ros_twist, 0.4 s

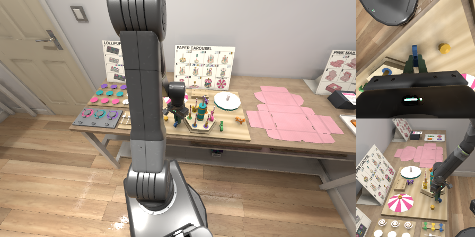R 367 -221 57, 0 0 -100, 88 48 0, 12. Camera -98 -31 685, 59 -24 -77, -38 -92 0

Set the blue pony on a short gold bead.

twist: {linear: {x: -0.058, y: 0.025, z: 0.141}, angular: {x: 0.00, y: -0.01, z: -0.83}}
gripper: {position: 0.009}
